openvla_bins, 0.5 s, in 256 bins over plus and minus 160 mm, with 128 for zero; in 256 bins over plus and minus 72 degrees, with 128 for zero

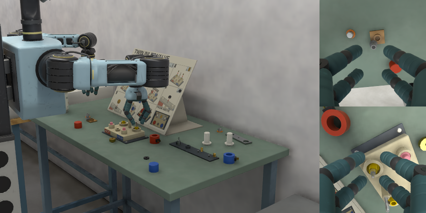R -88 51 1692, 1 97 26, -98 6 -18, 18, tips 19 -17 131, 19 17 131, -19 17 132, -19 -16 131. L -307 -67 1910, 0 96 27, 51 23 -83, 26, tips 19 21 131, 19 -21 131, -19 -21 131, -19 21 131. Base. Camera 1354, -1 -96 -27

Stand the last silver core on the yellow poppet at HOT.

128 126 128 128 128 128 37 128 128 128 128 128 128 128 128 128 128 128 128 128 128 128 128 128 128 59 128 128 128 128 128 128 128 128 128 128 128 128 128 128 128
